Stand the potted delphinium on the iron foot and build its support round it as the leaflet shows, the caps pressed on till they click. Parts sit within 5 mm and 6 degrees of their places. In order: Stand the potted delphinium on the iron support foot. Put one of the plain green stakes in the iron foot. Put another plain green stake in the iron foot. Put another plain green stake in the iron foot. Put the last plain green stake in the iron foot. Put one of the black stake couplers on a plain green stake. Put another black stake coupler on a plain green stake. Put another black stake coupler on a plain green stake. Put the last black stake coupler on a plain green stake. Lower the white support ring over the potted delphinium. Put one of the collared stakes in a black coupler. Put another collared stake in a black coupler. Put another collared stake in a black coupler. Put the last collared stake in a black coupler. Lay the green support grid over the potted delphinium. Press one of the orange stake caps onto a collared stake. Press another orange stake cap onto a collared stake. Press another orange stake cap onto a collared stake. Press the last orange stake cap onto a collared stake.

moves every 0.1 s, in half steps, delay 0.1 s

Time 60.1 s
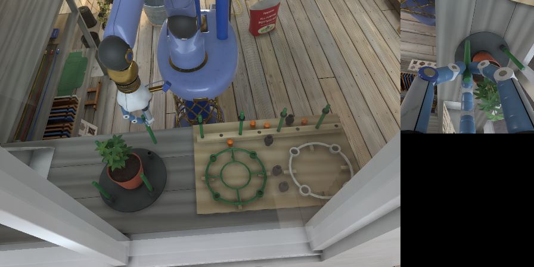C557 R440664367501600501469501405006t500489646i509506646m490505646e467569436

R472550496498504502500
R492530499
R500510500
R502500500500500500500
hold
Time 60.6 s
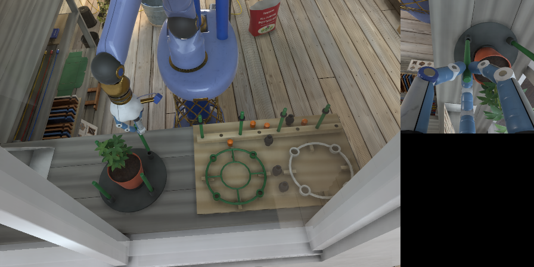C557 R437671366500600501468501405006t500489646i509506646m490505646e465571433

hold
hold
hold
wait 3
R500514498498500502500
R500528498
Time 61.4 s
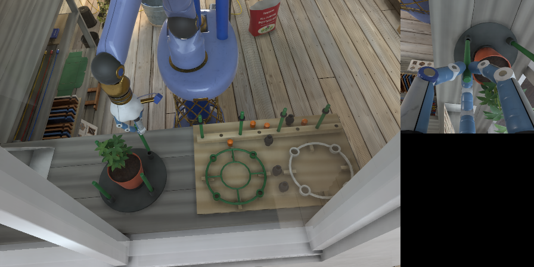C557 R437672366500600500468500405006t500489646i509506646m490505646e465571432

R500528500498500502500
R500520500
R500520502
R500526500
R500530500
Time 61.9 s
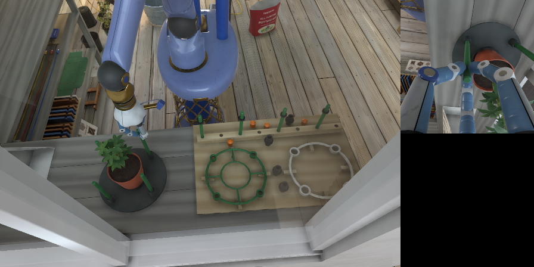C557 R437679366499600499468499405006t500489646i509506646m490505646e465572429

R500532500
R500526500
R500516500
hold
hold
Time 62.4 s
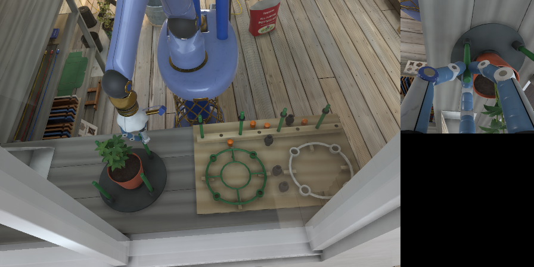C557 R436685366498600499468499405006t500489646i509506646m490505646e464574427

R500506500
hold
Rt500507497i491494495m510495494
Rt500502499i497498498m504498498
Rt500499500i501500500m499500500
Rt500499500i501501500m499501500
Rt500498500i501501500m498501500
Rt500498500i502501500m498501500
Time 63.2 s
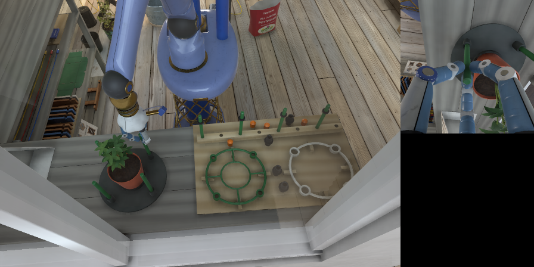C557 R436685366499600499468499405011t500487646i511507646m488506646e464574426

Rt500496500i503502500m497502500
Rt500497500i503502500m497502500
Ri503502500
Rt500499500
R500496500t500497501i503502501m497502501
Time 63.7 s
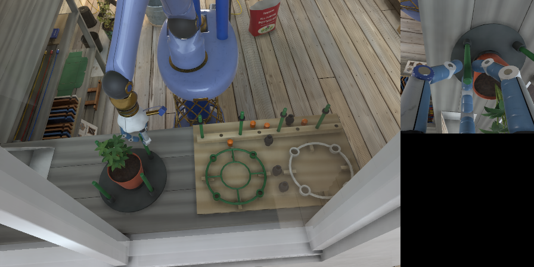C557 R436685366499600499468499405018t500483646i515509646m485508646e464574426

R500478500t500494501i505503501m495503501
R504460500t500496500i503501500m497502500
R520450497500498500500t500493500i507503500m494504500
R542452491500494500500t500494500i505503500m495503500
R567458484502492500500
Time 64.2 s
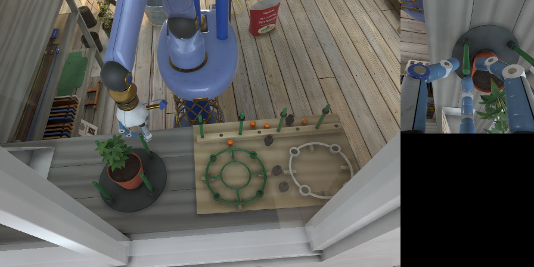C557 R441676365499600499470498405034t500475647i522512647m479512646e467571432

R589466480502490500500
R599476478500488500500
R601484480500488500500i501500500
R603490480500488498500
R603496478500488498500
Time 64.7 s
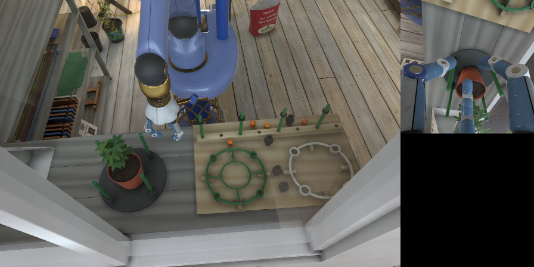C557 R467669360498600499480499402038t500472647i524514647m477513647e473570433

R601502478502486498500
R603510480502484498500
R603516480500484498500
R603520482498486498500
R599524480498488498500
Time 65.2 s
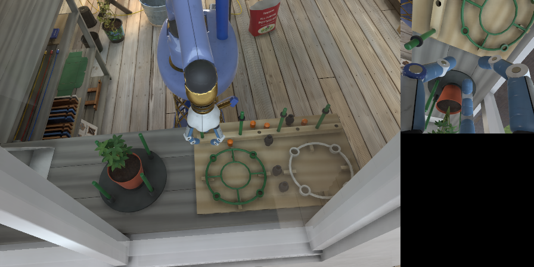C557 R495672354499600500493500400039t500472647i524514647m477513647e481574426

R599524480500486498500
R599528480500484498500
R599534482500484498500
R595540482498486498500
R591546480498488498500
